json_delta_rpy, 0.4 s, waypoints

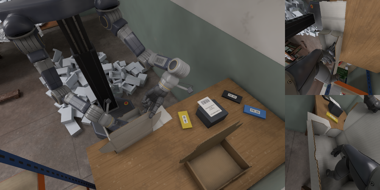R 536 32 857, 3 -1 -100, 58 81 1, 55, tips 15 15 123, 23 85 125, 6 85 125, -10 41 65, -21 39 59. L 615 148 1070, 52 -81 -29, 61 11 79, 44, tips 15 -17 124, 24 -76 125, 6 -77 125, -10 -40 66, -21 -39 60. Base. Camera 913 18 1643, -57 22 -79, 45 89 -8

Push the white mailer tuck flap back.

{"right": {"position": {"x": -4.1, "y": -3.0, "z": -14.0}, "rotation": {"roll": -0.7, "pitch": 0.8, "yaw": 0.1}, "grip": 0.66, "thumb": {"thumb_x": 0.0, "thumb_y": -7.6, "thumb_z": 0.6}, "index": {"index_x": 0.0, "index_y": 0.5, "index_z": 0.8}, "middle": {"middle_x": 0.0, "middle_y": 0.7, "middle_z": 0.5}, "ring": {"ring_x": -0.1, "ring_y": 0.2, "ring_z": -0.9}, "little": {"little_x": 0.4, "little_y": 0.0, "little_z": 0.2}}, "left": {"position": {"x": 1.1, "y": 0.2, "z": 0.1}, "rotation": {"roll": 0.3, "pitch": -0.9, "yaw": 0.0}, "grip": 0.39, "thumb": {"thumb_x": 0.0, "thumb_y": -6.0, "thumb_z": 0.0}, "index": {"index_x": 0.0, "index_y": 5.0, "index_z": 0.0}, "middle": {"middle_x": 0.0, "middle_y": 5.0, "middle_z": 0.0}, "ring": {"ring_x": 0.0, "ring_y": 0.0, "ring_z": -0.4}, "little": {"little_x": 0.6, "little_y": 0.0, "little_z": 0.3}}}
